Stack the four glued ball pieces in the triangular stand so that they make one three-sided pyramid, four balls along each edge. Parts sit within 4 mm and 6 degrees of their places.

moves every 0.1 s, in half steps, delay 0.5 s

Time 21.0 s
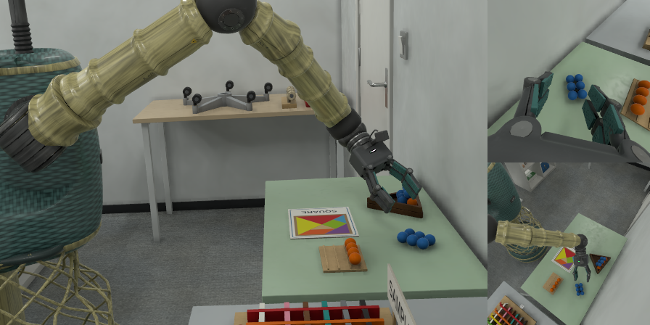C516 R584617575546562437413515452065e492503547

hold
hold
hold
R503522491500492500500
R505542483500484500500e507520479
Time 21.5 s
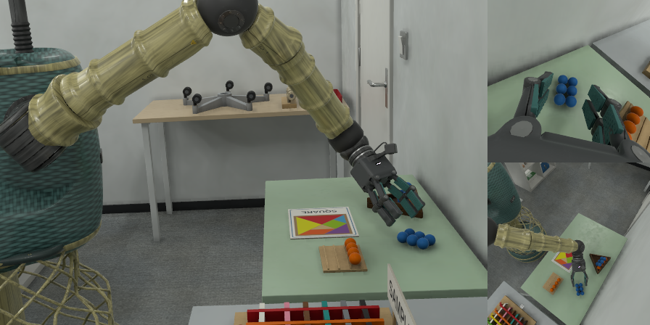C516 R584622570546562437419500441065e493504547

R507546481500488500500e509526480
R508536485500494500500
R503520495
hold
hold
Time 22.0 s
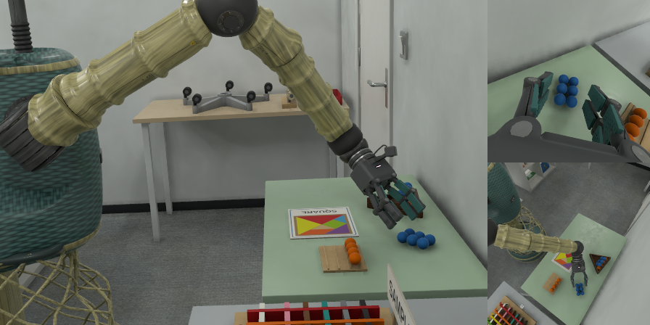C516 R585627568549562439422500437065e493506545

R500500500500500500460
R500500500500500500460
R498498500500500500460
R498498500500500500460
R500498500500500500490
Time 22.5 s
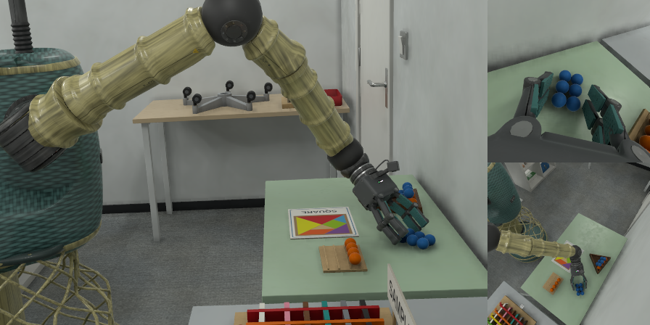C516 R586632566551562441424500435065e495509544

R500500502500500500490
R500500502500500500490
hold
R498498500
hold
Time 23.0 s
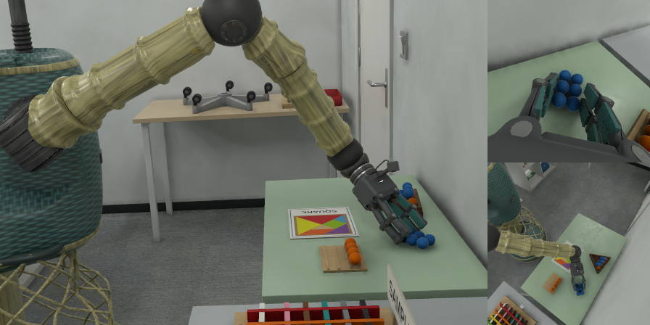C516 R586632566551563441424500435050e495509544

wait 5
R500498502
hold
hold
R498498500
R498494500
R500474502
R501450504502504498500e484474488
R498432511512516486500e479470481
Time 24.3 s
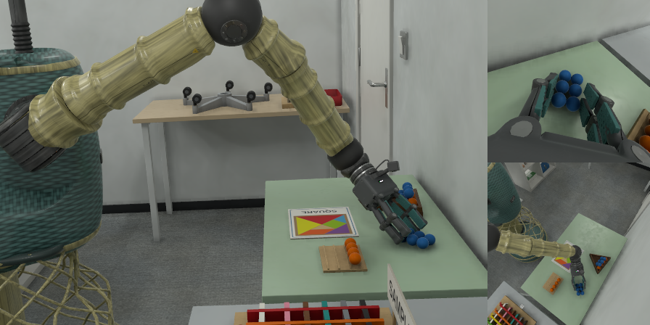C516 R586632566551563441424500435050e495509544

R497428519524530472500e479472481
R499438531534542460500e486482490
R502452538537548455500e494492499
R503466546539550455500e503502508
R502476552541550455500e508506513
R503482556544550460500e509512507
